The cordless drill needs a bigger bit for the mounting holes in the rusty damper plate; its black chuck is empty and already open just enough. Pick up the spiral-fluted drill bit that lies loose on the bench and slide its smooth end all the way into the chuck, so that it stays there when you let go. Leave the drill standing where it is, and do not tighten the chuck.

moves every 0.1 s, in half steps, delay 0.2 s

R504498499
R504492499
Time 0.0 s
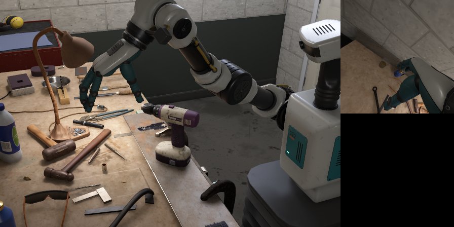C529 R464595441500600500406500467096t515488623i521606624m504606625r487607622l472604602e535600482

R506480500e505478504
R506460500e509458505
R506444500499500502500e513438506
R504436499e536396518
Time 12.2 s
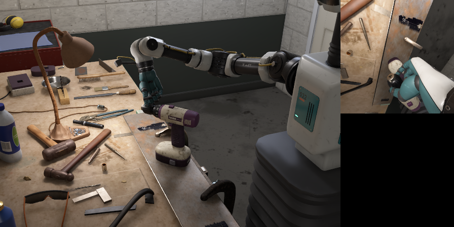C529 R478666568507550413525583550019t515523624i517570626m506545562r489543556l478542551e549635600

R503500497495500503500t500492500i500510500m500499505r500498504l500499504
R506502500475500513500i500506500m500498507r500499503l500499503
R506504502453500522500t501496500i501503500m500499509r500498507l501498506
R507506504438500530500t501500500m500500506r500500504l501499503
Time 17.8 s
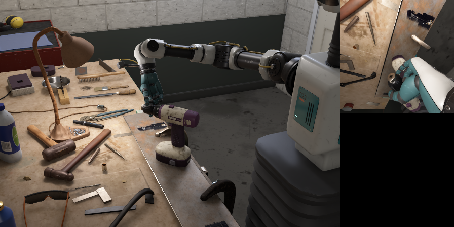C529 R478667568505532406517593533031t515514624i515578625m506543570r490541560l478540555e553629605

R498510499417502542500l500500502
R499512497414502545500m500500501r500500501
R500512494410502544500
R499512491412500543500
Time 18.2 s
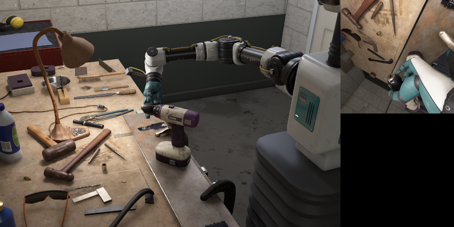C529 R478667568502483401492598483031t515515624i515578625m506544574r490540565l479539559e557623608

R498508487425500537500
R499506485439500531500
R500502487447500527500
R501500490460500521500
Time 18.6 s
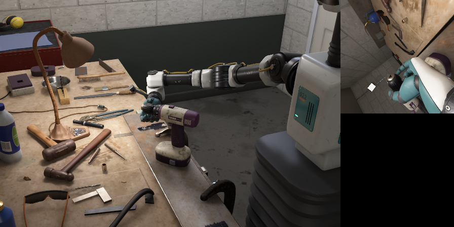C529 R478668568512438423468571438031t515515624i515578625m506543574r490540565l478539560e553648597

hold
hold
hold
R507494498500500500500
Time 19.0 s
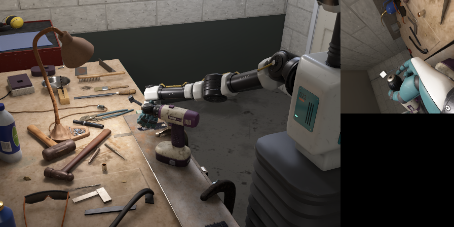C529 R477668568520424438461552424031t515515624i515578625m506543574r490540566l478539560e543654586

Rt500501500i500499500
Rt500505500i500495500
hold
R506496496503500499500i500495500
Rt500504500i500496500
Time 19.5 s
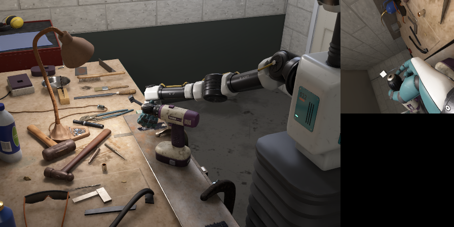C529 R478668568520424438461552424029t515516624i515577625m506543574r490540566l478539560e543654586

R505494497i500496500
Rt500499500i500496500
R503494497503500499500t500499500i500499500
Rt501516497i502484496m500500498r500500499l501500499
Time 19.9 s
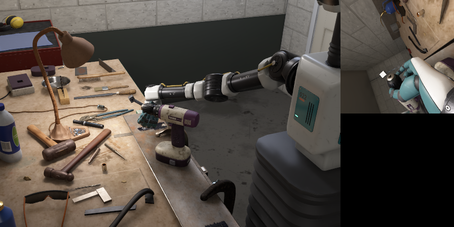C529 R478668568520425437461553424022t515520624i515572625m506543574r490540566l478539560e544654586

Rt503532490i504470489m500500497r500500497l501500497
Rt504541484i506461482m500500497
R506494500515500494500m500500497r500500497
R508492502535500482500t505540484i508461482m500500497r500500497l501500497
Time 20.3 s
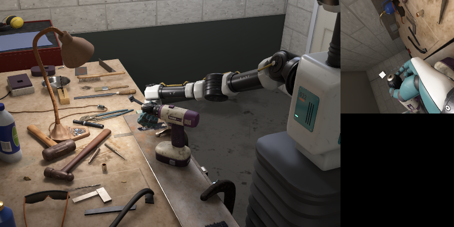C529 R477668568520425437462553425019t515522624i515570625m506543573r490540564l479539559e544654587

R507488504555500474500i506461482m500500497
R509486505569502468500m500500497r500500497
R509484505580500461500m500500497r499500497l500500498
R508482502588500457500
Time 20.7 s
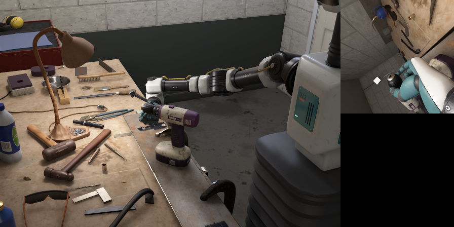C529 R478668568513436425468569435018t515523624i515570625m507544569r491540561l479539555e551650594

R504480499590500456500i506460481m500500497r500501498l500501498
R505482497590500458500
R504484495583500460500
R504484493578498462500m500501498r499501499l500501499
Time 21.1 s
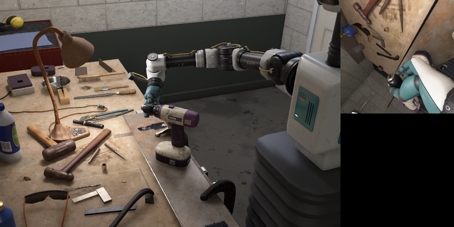C529 R478667569502481402491598481018t515524624i516570625m507544566r490540558l479540553e558627607

R502486492573498465500
R502488492570500466500
R501490492552502475500r500501499l500501499
hold
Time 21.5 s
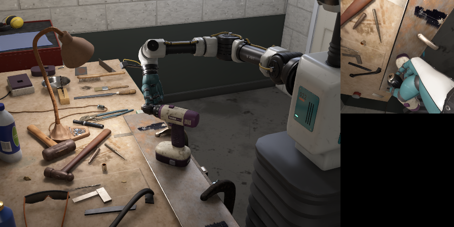C529 R478666569504529405515594530019t515523624i516569625m507544563r490541557l479541552e555623607

hold
hold
Rt505536487i506464484r500501500
Rt502517496i502483495
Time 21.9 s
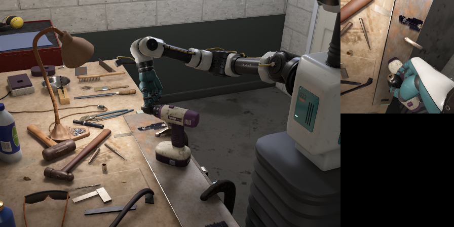C529 R478666568507550413525583550019t514523624i516570625m507545563r490542556l478542551e549635600

Rt500499500i500501500r500499500
Rt500498500i501503500r500499500
R504498495498500499500t500496500i500505500
R504498495495500503500t500492500i500509500m500499504r500499502l500499501
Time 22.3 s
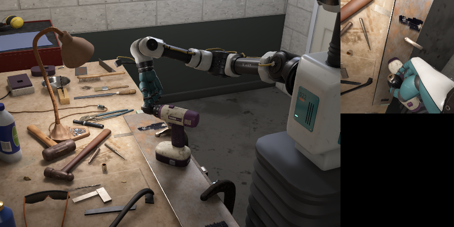C529 R478666568507549413525583550020t514522624i515570625m507545563r490543556l478542551e549635600

R504502499475498513500i500507500m500499506r500499506l501498505
R506506502453498522500t501496500i500503500m500500507r500499505l500499504
R507508504438500530500t501500500m500500506l501498504
R503506503429502536500m500500505r500500502l501498503
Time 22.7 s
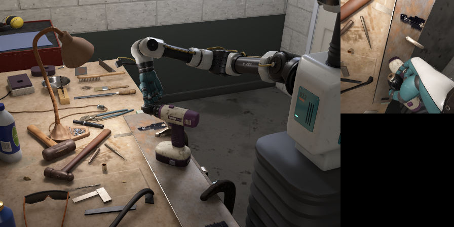C529 R478666568507545411523586545031t514515624i515578625m507544566r490541558l478541552e551633602

R499506502426504539500m500500504r500500502l501498503
R496508499421502542500t500501500r500500502l500500502
R499512497414502544500r500500502
R500514494409500546500r500500502l500500501
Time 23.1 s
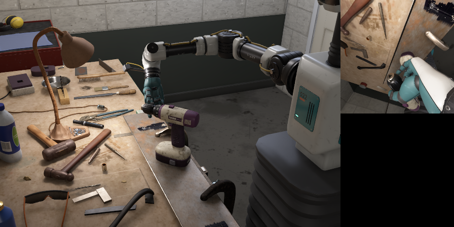C529 R479667568502504400503600504031t515515624i515578625m507544573r490540562l479538557e557618608

R501512492412500545500r500500502l500500501
R498508487424500538500l500500501
R498506487437500532500
R498504487445500526500
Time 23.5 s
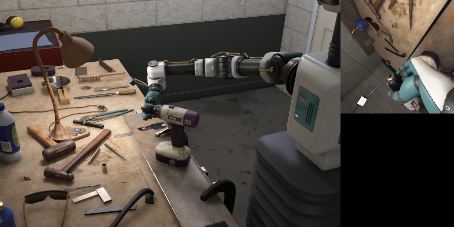C529 R478667569507452413475584452031t515515624i515578625m507544574r490540565l479538559e556642602

R501502490458500520500
hold
hold
R505494497500500500500
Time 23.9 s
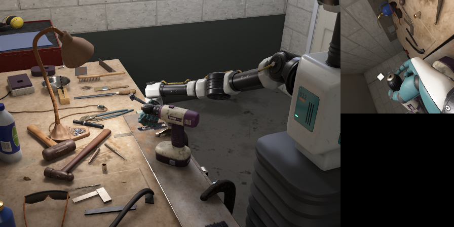C529 R478668568519426436462555425031t515515624i515578625m507544574r490540565l478539559e545654587

hold
hold
hold
Rt500501500i500499500
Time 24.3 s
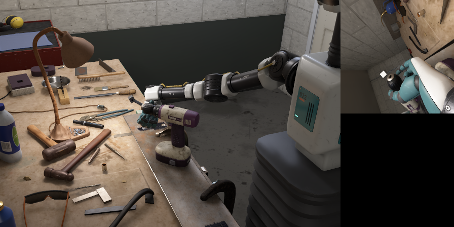C529 R478668568520424438461552424031t515515624i515578625m507544574r490540565l478539559e543654586

Rt500505500i500495500
R506494496502498501500
Ri500496500
Rt500504500i500496500
R503494497503500499500i500496500
Rt500499500i500496500
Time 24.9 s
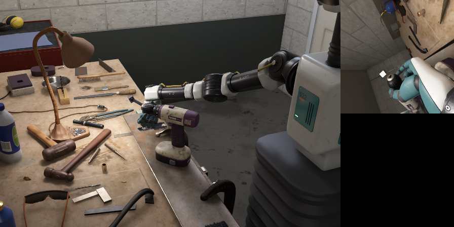C529 R478668568521425438462552424024t515519624i515574625m507544574r490540565l478539559e543654586

Ri500499500
Rt501515497i501486497m500500499r500500499l500501499
R506494496503500499500t503531491i504472490m500500497r500500497l501501498
R505494497505500497500t504542484i506462483l501501497
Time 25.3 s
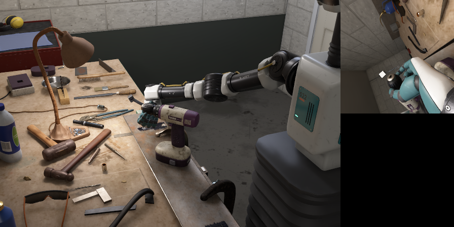C529 R477668568520425437462553424023t515519624i515571625m507544574r490540565l478539559e543654586

R506494500523502488500t504540484m500500497r500500497
R506492502540502481500t504540484i506462482m500500497r500500497l500500498
R507488504557500472500m500500497l500500498
R507486504570500466500i506461482m500500497r500500497l500500498
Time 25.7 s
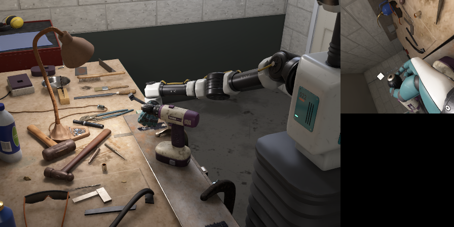C529 R478668568517430431464561429019t515523624i516569625m507544570r490540562l479540556e546653588

R508484502584500460500m500500497l500501498
R508482501590500456500m500500497r500501497l500501498
R506480500592500456500
R504480495588500457500m500500497l500501498
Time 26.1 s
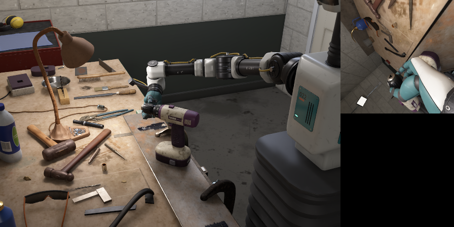C529 R478667568505464407482592464018t515523624i516569625m507544567r491540559l479540554e556639603

R504482493583498460500m500501498r499501498
R504484493578498462500
R502486492572500467500
R501488492564500470500
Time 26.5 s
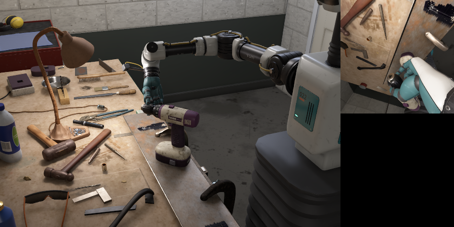C529 R478666568503517402510598517019t515523624i516569625m507545563r490542557l478542552e557618608

R501490492542500480500
R502494492520500490500
hold
hold
